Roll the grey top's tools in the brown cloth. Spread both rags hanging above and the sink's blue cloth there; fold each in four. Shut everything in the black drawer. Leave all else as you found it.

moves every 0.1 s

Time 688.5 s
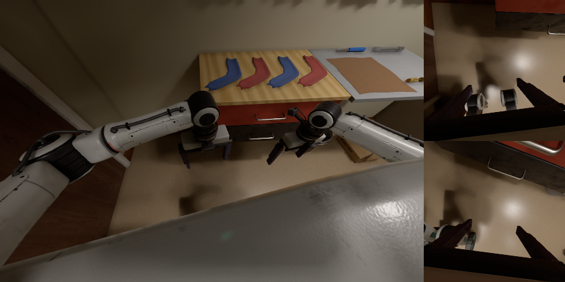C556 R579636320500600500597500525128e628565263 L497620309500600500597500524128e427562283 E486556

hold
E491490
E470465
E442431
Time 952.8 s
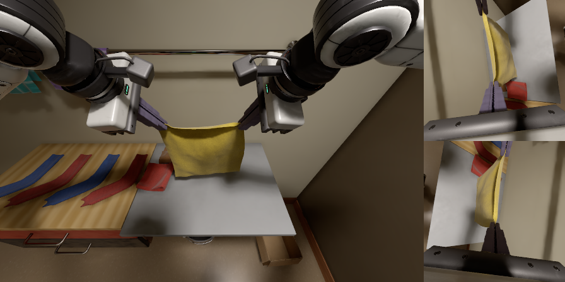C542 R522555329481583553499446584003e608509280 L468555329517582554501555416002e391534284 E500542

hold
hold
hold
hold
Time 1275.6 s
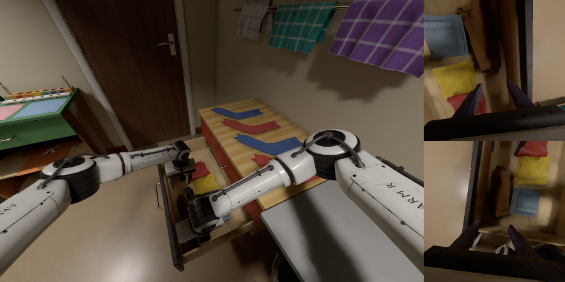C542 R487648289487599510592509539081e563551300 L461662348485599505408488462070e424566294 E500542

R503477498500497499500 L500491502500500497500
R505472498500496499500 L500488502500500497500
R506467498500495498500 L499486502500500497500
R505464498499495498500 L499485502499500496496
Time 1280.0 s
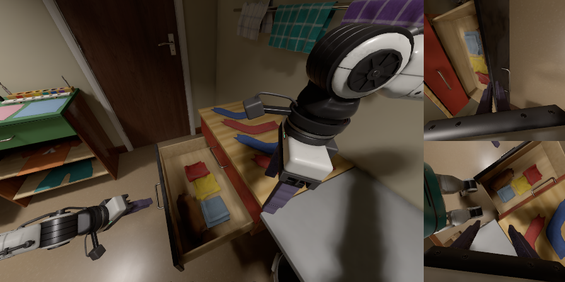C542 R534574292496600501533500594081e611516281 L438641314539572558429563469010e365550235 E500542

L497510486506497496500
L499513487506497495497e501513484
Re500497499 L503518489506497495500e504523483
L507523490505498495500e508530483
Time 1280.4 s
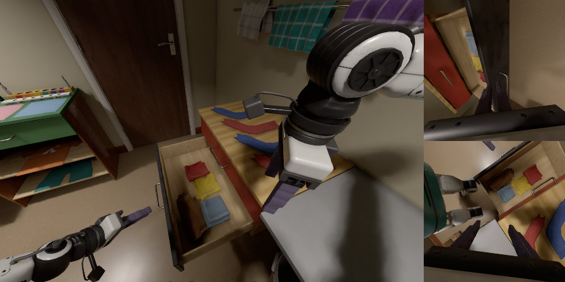C542 R534574292497600501533500594081e611515280 L438647308541563566435571472013e366556228 E500542

L510525495505498495500e511534485
L512526498504498496500
L512524500503498496500
L509520499503499497500
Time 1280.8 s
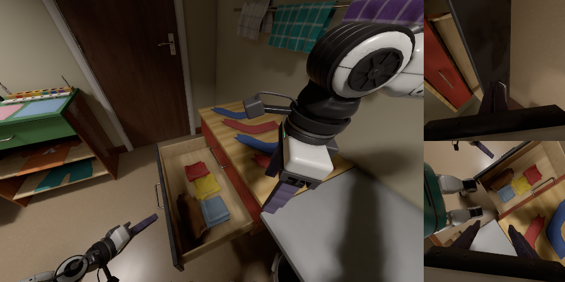C542 R534574292497600501533500594081e611515280 L443658307543556571441577475004e372571221 E500542

L507516498502499498500
L505511499501499499500
hold
L499501500500500500500
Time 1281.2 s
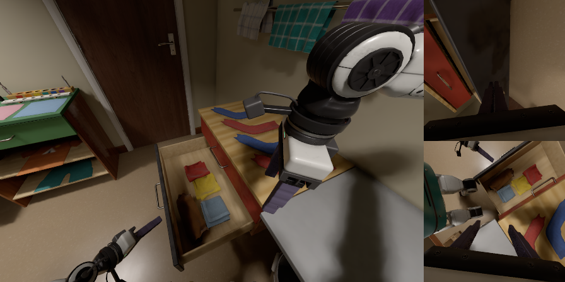C542 R534574292497600501533500594081e611515280 L445663307543554572443579476004e376577218 E500542

hold
L500500499
hold
L502500501
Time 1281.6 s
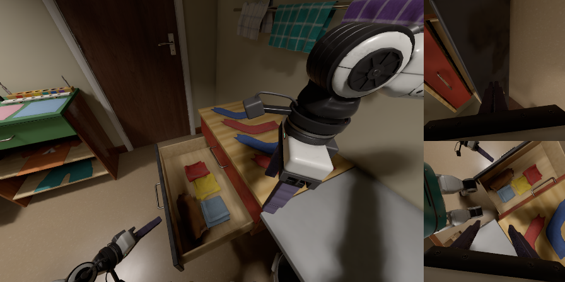C542 R534574292497600501533500594081e611515280 L445663307544554572443579476004e376577218 E500542

L504500502
L506500503
L507499503
L506500502
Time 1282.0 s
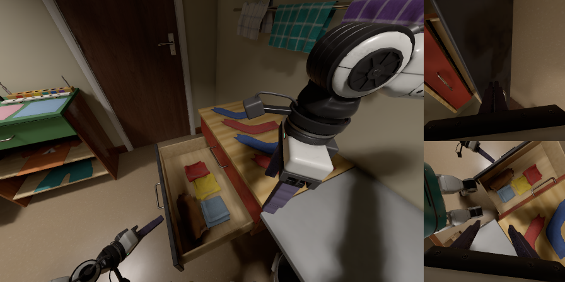C542 R534574292497600501533500594081e611515280 L447663308544554572443579476004e376578219 E500542

L506500502
L506500503
L507500504
L509500504
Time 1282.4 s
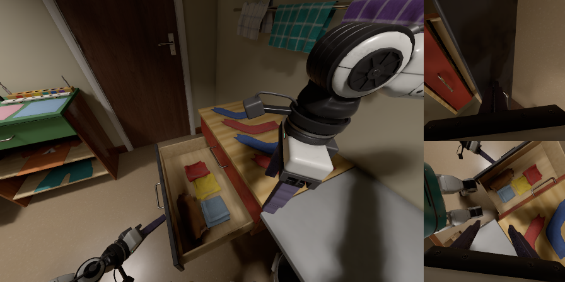C542 R534574292497600501533500594081e611515280 L450663309543554572443578476004e377580221 E500542

L512500505
L513500506
L514500506
L516500507
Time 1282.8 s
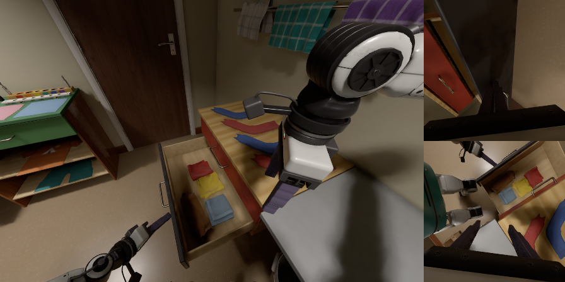C542 R534574292497600501533500594081e611515280 L455663311543554572443578476004e379582224 E500542

L518500508
L518500508
L518500508
L518500508
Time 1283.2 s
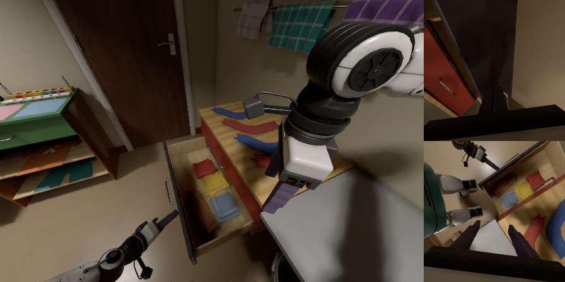C542 R534574292497600501533500594081e611515280 L461663314543554572443578476004e382586229 E500542

L518500508
L518499508
L518499508
L518499508
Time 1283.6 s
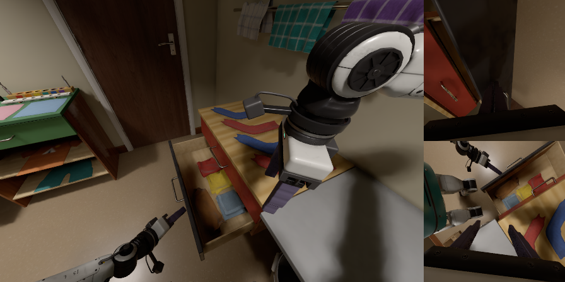C542 R534574292497600501533500594081e611515280 L470663318543554572443578476004e386589234 E500542

L518499508
L519499509
L519499509
L518499508
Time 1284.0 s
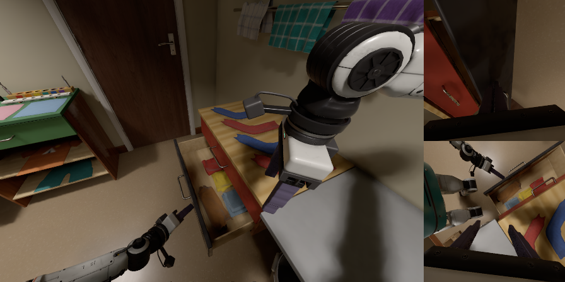C542 R534574292497600501533500594081e611515280 L478663321543554572442578476004e391593239 E500542

L517500508
L518500509
L518500508
L517499508
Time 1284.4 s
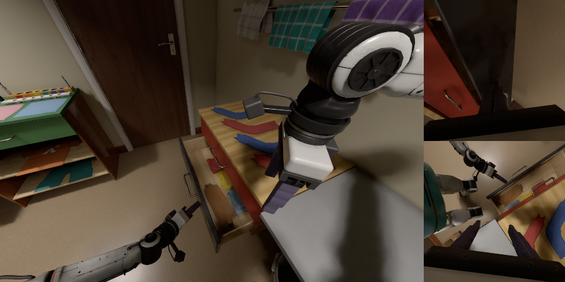C542 R534574292497600501533500594081e611515280 L486663324544554572443578476004e396596243 E500542

L517500508
L518500509
L518500509
L517500509
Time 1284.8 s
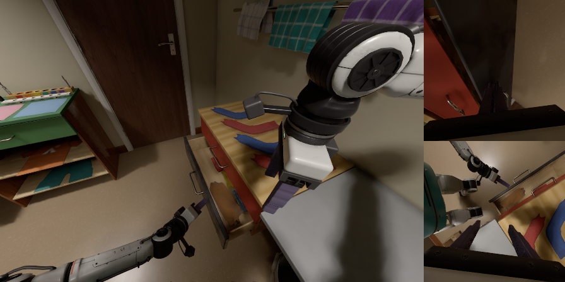C542 R534574292497600501533500594081e611515280 L493663327544554572443578476004e402599247 E500542

L517500508
L518500508
L518500508
L517500508
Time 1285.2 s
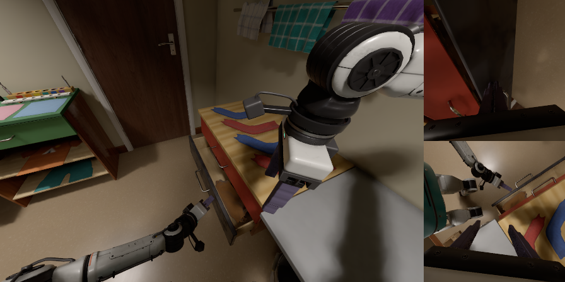C542 R534574292497600501533500594081e611515280 L502663331544554572443578476004e409601251 E500542

L516500507
L515500507
L515500507
L513500506
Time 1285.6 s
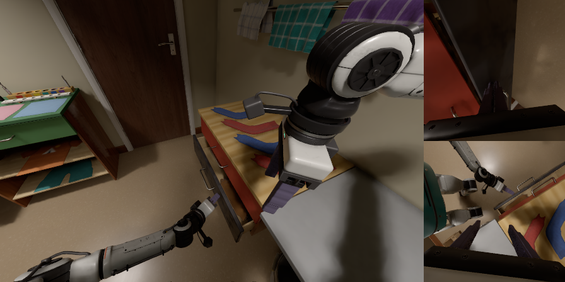C542 R534574292497600501533500594081e611515280 L509663334544554572443578476004e415603254 E500542

L511500505
L510500505
L509500505
L507500504
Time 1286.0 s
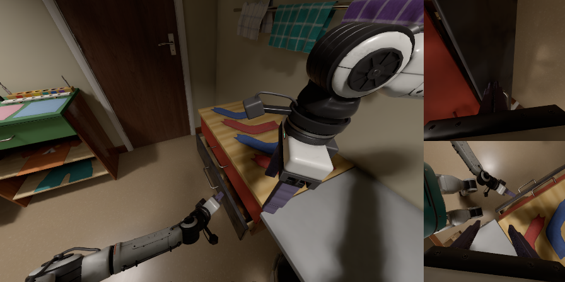C542 R534574292497600501533500594081e611515280 L513663336544554572443578476004e419604256 E500542

L506500503
L504500503
hold
hold
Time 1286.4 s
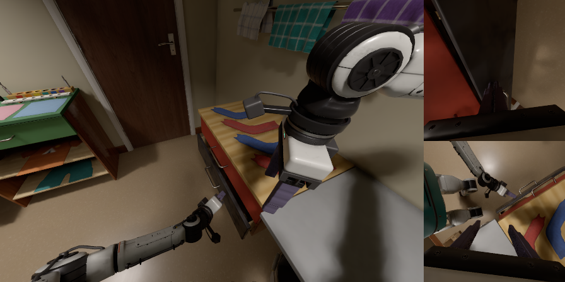C542 R534574292497600501533500594081e611515280 L515663336544554572443578476004e421604256 E500542

hold
L501500501
L502500502
L504500502e503499504
L504500503
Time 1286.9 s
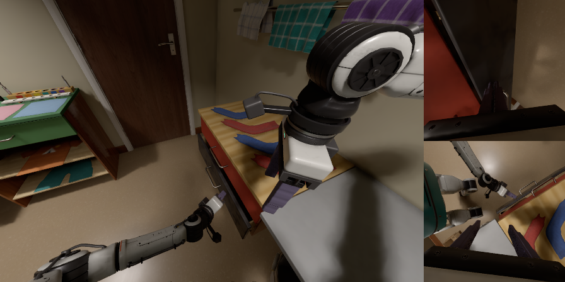C542 R534574292497600501533500594081e611515280 L516663337544554572443578476004e422603257 E500542

L504500503
L504500502
L504500502
L504500502
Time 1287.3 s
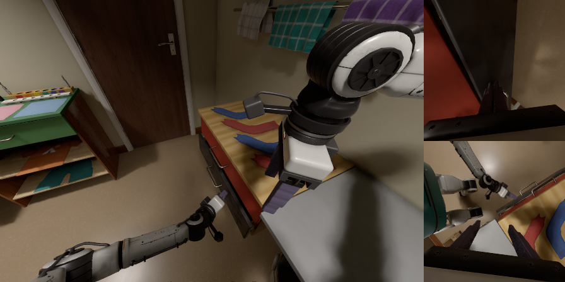C542 R534574292497600501533500594081e611515280 L518663337544554572443578476004e423603258 E500542

L504500502
L504500502
L504500502
L504500502
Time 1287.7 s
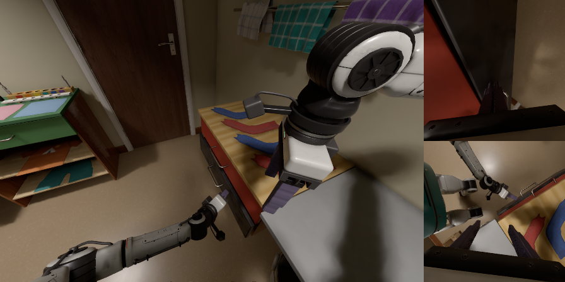C542 R534574292497600501533500594081e611515280 L519663338544554572443578476004e425604259 E500542

L504500502
L504500502
L504500503
L504500503
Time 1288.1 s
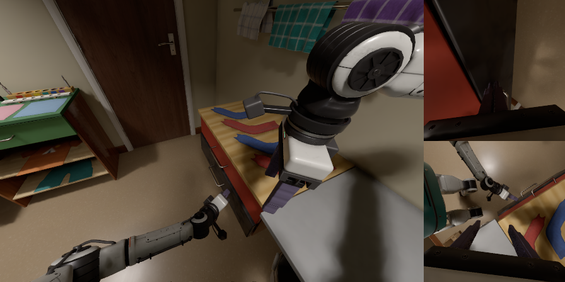C542 R534574292497600501533500594081e611515280 L521663339544554572443578476004e427604259 E500542

L504500502
L503500501
L503500501
L503501501
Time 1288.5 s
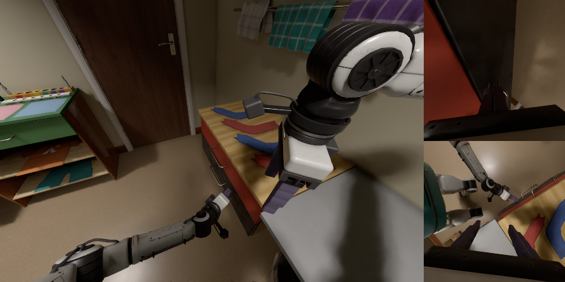C542 R534574292497600501533500594081e611515280 L523663340544554572443579476004e428604260 E500542

L504501501
L504500501
L504499502
L506500502
L507500503
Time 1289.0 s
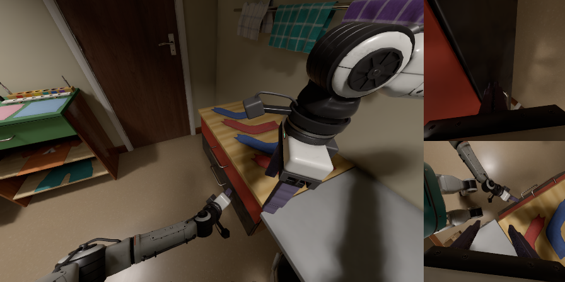C542 R534574292497600501533500594081e611515281 L523663340543554572443578476004e430604260 E500542

L500500500
hold
hold
hold
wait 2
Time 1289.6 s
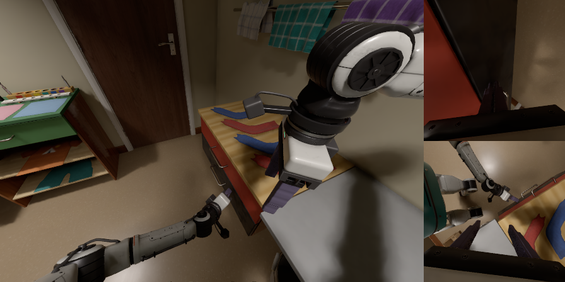C542 R534574292497600501533500594081e611515280 L523663340544554572443578476004e429604260 E500542

L497496496500500500504
L491493493500500499506
L484491489
L481488487500500500510
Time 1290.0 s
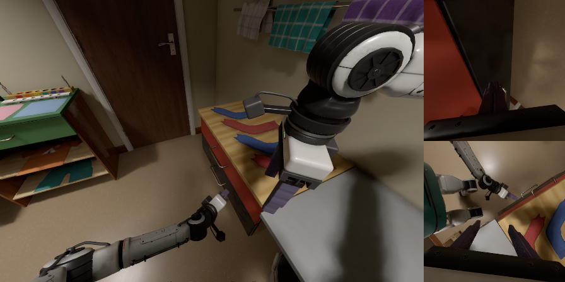C542 R534574292497600501533500594081e611515280 L518659336544553572443579476011e424603258 E500542

L479485484
L477484484500500500512
L475483485499501501500
L474482487498502502512
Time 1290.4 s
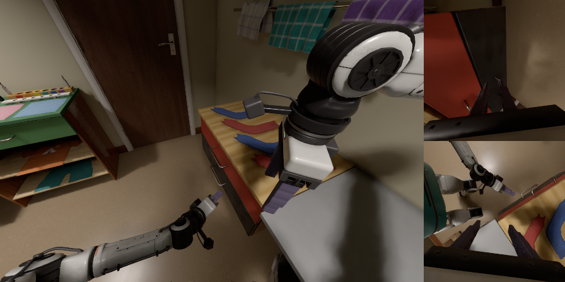C542 R534574292496600501533500594081e611515280 L507652329544555571442578476036e411600255 E500542

L474482489496502503500
L474481490496502504513
L475481490496503504500
L475481490495503504512
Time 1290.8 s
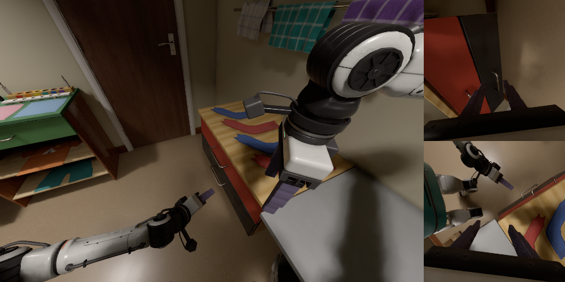C542 R534574292496600501533500594081e611515280 L496644324543562566437573473061e398592256 E500542

L474481490495503504500
L474481489495503504512
L475480490494503504500
L476479491494504505509
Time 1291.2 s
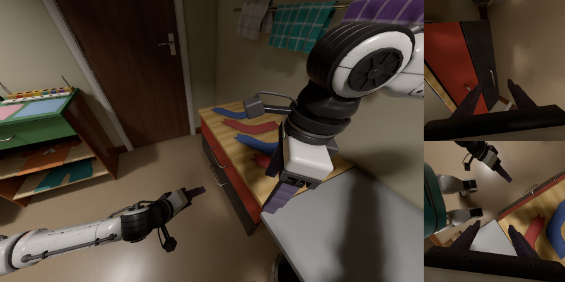C542 R534574292497600501533500594081e611515280 L484635319542570558431566471084e386580257 E500542

L478480492494504505500
L481482492495503504506
L485486494496502503500
L489490496496501502500
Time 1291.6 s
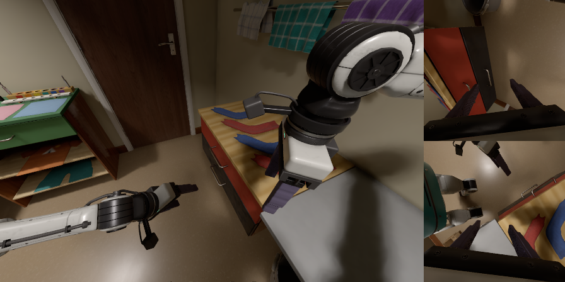C542 R534574292497600501533500594081e611515280 L477627316540576551426560469090e379569258 E500542

L494494498
hold
hold
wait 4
L500501500
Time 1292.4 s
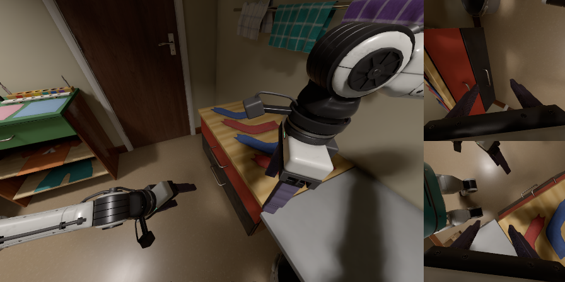C542 R534574292497600501533500594081e611515280 L476626316540577550426559468090e378567257 E500542

hold
hold
hold
hold
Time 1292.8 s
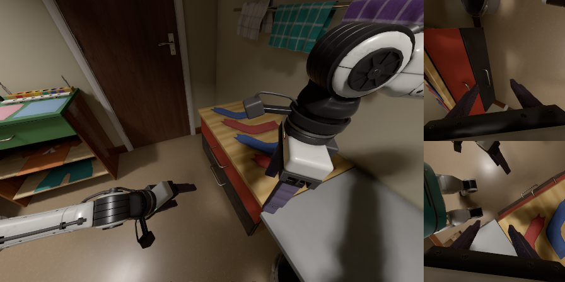C542 R534574292497600501533500594081e611515280 L476627316540577550426559468090e378567257 E500542

hold
hold
hold
hold
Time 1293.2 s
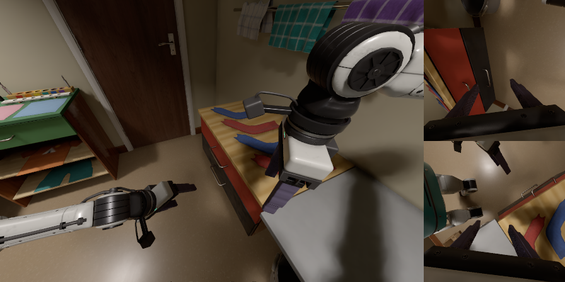C542 R534574292497600501533500594081e611515280 L476627316540577550426559468090e378567257 E500542

done
